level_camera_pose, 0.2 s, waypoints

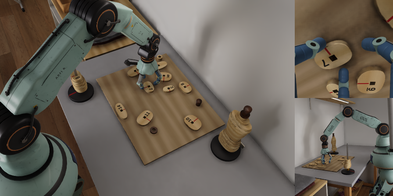R 21 928 801, 1 100 0, 59 -1 81, 60, tips 0 -38 147, 33 19 147, -33 19 147. Base. Camera 961, 2 80 60, 100 -2 0
R505732450501600500559499581060t500500500i500500500m500500500 B500500500

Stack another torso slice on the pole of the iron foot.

R505734450501600500559499581059i500499499
